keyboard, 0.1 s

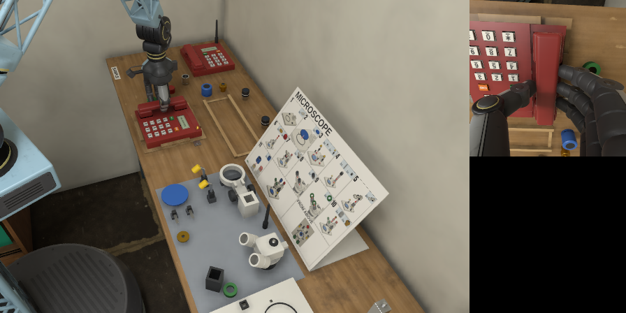R -216 866 1080, -1 100 0, -38 0 93, 30, tips 0 -29 176, 30 23 178, 0 24 178, -30 24 178. Base. Camera 933, 4 72 69, 100 -5 0

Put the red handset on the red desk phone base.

> f2 x15
